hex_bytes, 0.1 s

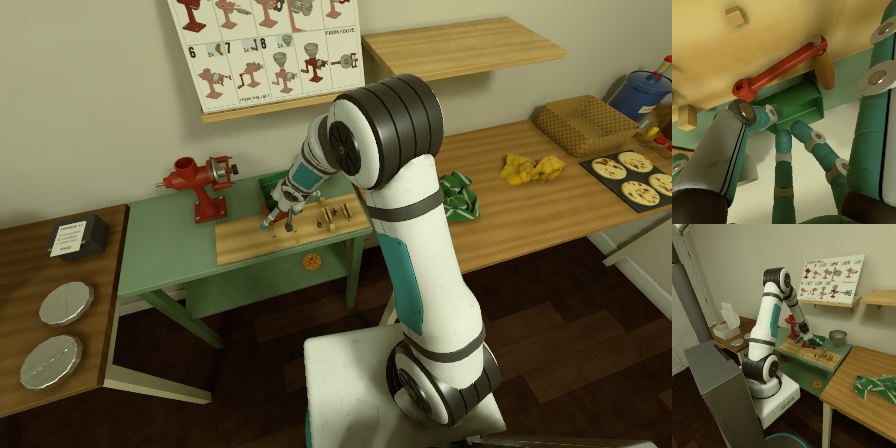R -162 703 605, -29 82 49, -51 -57 65, 14, tips 0 -16 147, 109 -35 132, 9 12 146, -9 12 146, -111 -36 131. Base. Head -9 54. Camera 789, 0 81 59, 100 0 0

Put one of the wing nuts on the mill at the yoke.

8027E97FF828816802E88800800800800800800800800800800800800800800800800800800800800
